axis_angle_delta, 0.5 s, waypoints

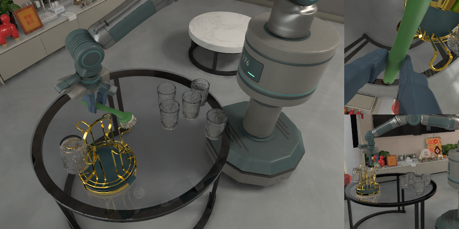R 798 68 203, 8 -21 -97, 83 55 -5, 23. Camera 770 727 789, -25 -66 -71, -94 34 1

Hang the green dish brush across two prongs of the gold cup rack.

position: 0.6 0.1 -1.1; rotation: 0.51 -0.14 -0.85 0.8; gripper: 0.0
